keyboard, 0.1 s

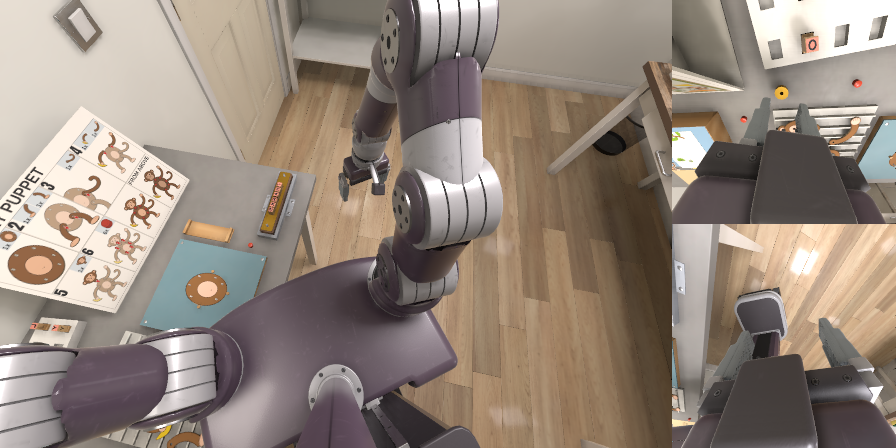R 70 637 397, 0 100 0, 92 0 40, 94. L -601 686 -119, 0 100 1, 43 -1 90, 38. Base. Camera 762, 0 91 42, 100 0 0

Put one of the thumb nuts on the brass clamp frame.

-
